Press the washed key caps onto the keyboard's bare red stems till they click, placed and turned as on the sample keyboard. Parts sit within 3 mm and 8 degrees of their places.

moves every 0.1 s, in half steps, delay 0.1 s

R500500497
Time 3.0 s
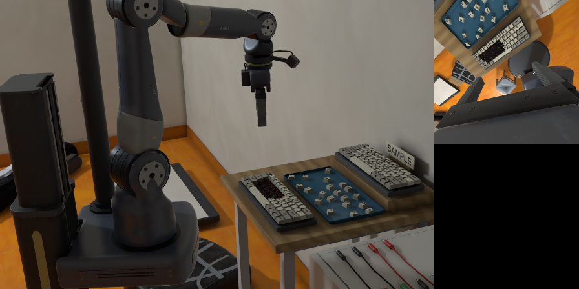C522 R520641639501600500498500400110e454557591

R500504497
R498516499e500516500
R500530500e500534500
R500544500e500544500
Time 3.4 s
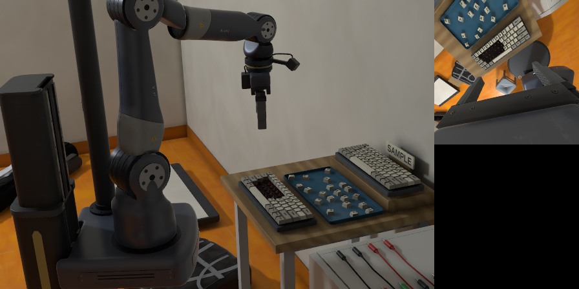C522 R520643639501600500498500400110e454558592

R500552497e502542501
R500548497e502542501
R500542497e500542500
R498538499e500540500
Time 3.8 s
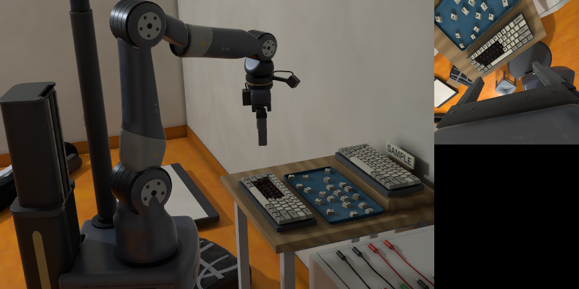C522 R520655639501600500498500400110e454568592

R498536499e498538499
R500536500e500540500
R501538498e500542500
R500532497e498542499
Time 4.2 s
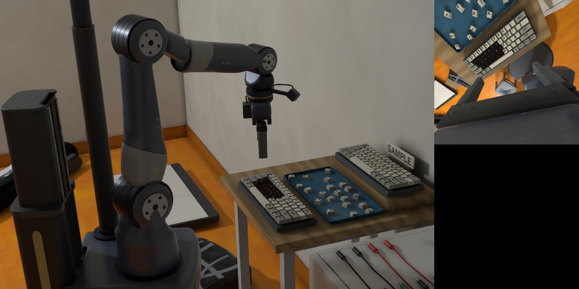C522 R520663639501600500498500400110e454577592

R500516497e497530498
hold
hold
hold
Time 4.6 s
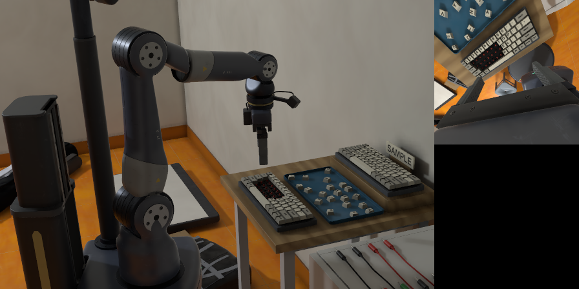C522 R520666639501600500498500400110e454583591

R498502499
hold
R507504498501504498460
R524510496500510497460
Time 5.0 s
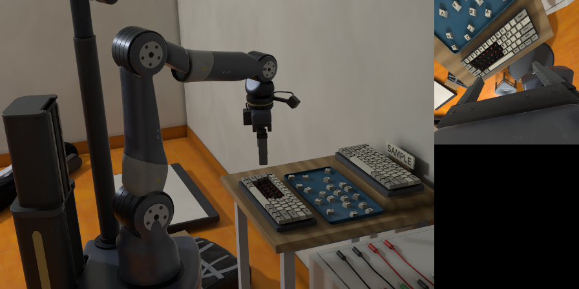C522 R520667639501600501497501400110e454583591

R546520493498522493460
R569530490499534489460
R588538488498542486460
R602546486496548486460
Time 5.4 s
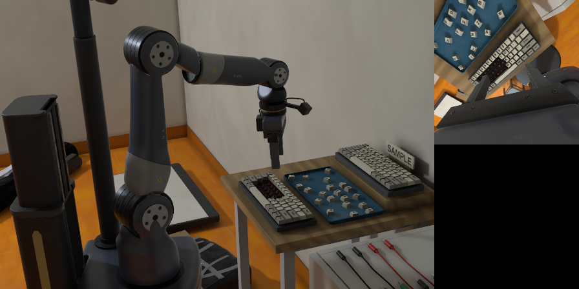C522 R532672637507600499477500403075e459584595

R608536486492550484460
R608516486492552484460
R608508486490552484467
R605518486488552486500
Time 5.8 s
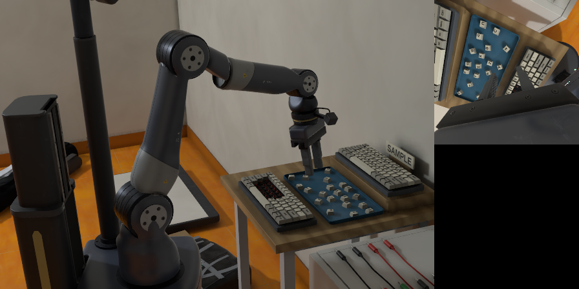C522 R553678635514599491446500416044e476589602

R601536488490550487500
R597554487489546489500
R581562490489540491500
R565560492491532493500
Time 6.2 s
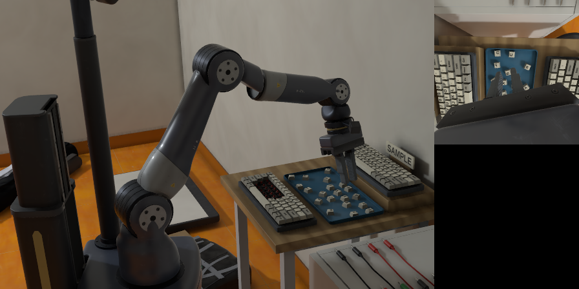C522 R577688632516596475417500444020e494599610

R541544494494520495500
R521526496497510498500
R507508498500504497500
hold
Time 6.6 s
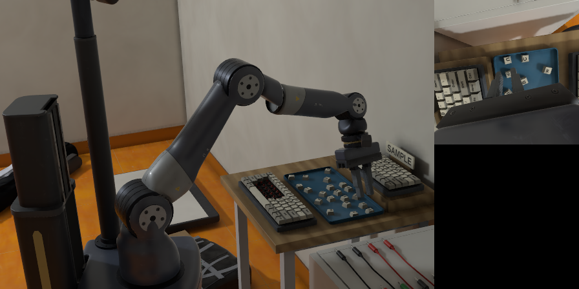C522 R586697631514594469410500456020e506610615

R498498499
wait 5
R497496498
hold
hold
